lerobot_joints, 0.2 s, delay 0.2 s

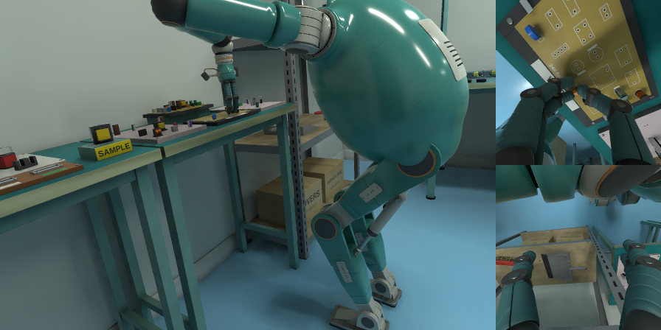R joints 53 110 40 135 -30 113 166, 220 -283 1036, 1 -1 -100, 0 100 -1, 126, tips 0 -75 146, 12 74 147, -12 74 147. L joints 125 87 -87 135 -79 80 39, 391 216 835, 0 0 -100, 83 -56 0, 3, tips 0 7 143, 12 -14 147, -12 -13 145. Torso joints 331. Base. Camera -321 1001 949, 62 -73 -29, -78 -61 -12
{"right_j1.pos": 52.6, "right_j2.pos": 109.6, "right_j3.pos": 40.4, "right_j4.pos": 135.4, "right_j5.pos": -30.5, "right_j6.pos": 112.6, "right_j7.pos": 166.5, "right_grip.pos": 100, "right_thumb_x.pos": 0.0, "right_thumb_y.pos": -74.9, "right_thumb_z.pos": 145.6, "right_index_x.pos": 11.5, "right_index_y.pos": 73.6, "right_index_z.pos": 146.7, "right_middle_x.pos": -11.5, "right_middle_y.pos": 73.6, "right_middle_z.pos": 146.7, "left_j1.pos": 124.9, "left_j2.pos": 87.3, "left_j3.pos": -87.2, "left_j4.pos": 134.6, "left_j5.pos": -79.2, "left_j6.pos": 79.7, "left_j7.pos": 39.3, "left_grip.pos": 3, "left_thumb_x.pos": 0.0, "left_thumb_y.pos": 7.0, "left_thumb_z.pos": 143.5, "left_index_x.pos": 11.5, "left_index_y.pos": -14.4, "left_index_z.pos": 146.5, "left_middle_x.pos": -11.5, "left_middle_y.pos": -12.6, "left_middle_z.pos": 145.4, "t1.pos": 330.9, "forward.pos": 0.0, "left.pos": 0.0, "turn_left.pos": 0.0}

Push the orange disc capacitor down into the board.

{"right_j1.pos": 52.6, "right_j2.pos": 109.7, "right_j3.pos": 40.4, "right_j4.pos": 135.4, "right_j5.pos": -30.4, "right_j6.pos": 112.6, "right_j7.pos": 166.5, "right_grip.pos": 100, "right_thumb_x.pos": 0.0, "right_thumb_y.pos": -74.9, "right_thumb_z.pos": 145.6, "right_index_x.pos": 11.5, "right_index_y.pos": 73.6, "right_index_z.pos": 146.8, "right_middle_x.pos": -11.5, "right_middle_y.pos": 73.6, "right_middle_z.pos": 146.8, "left_j1.pos": 126.6, "left_j2.pos": 89.0, "left_j3.pos": -85.3, "left_j4.pos": 135.5, "left_j5.pos": -76.2, "left_j6.pos": 81.8, "left_j7.pos": 36.6, "left_grip.pos": 6, "left_thumb_x.pos": 0.0, "left_thumb_y.pos": 12.0, "left_thumb_z.pos": 144.0, "left_index_x.pos": 11.5, "left_index_y.pos": -13.8, "left_index_z.pos": 146.5, "left_middle_x.pos": -11.5, "left_middle_y.pos": -12.6, "left_middle_z.pos": 145.3, "t1.pos": 330.9, "forward.pos": -0.2, "left.pos": 0.2, "turn_left.pos": 0.0}
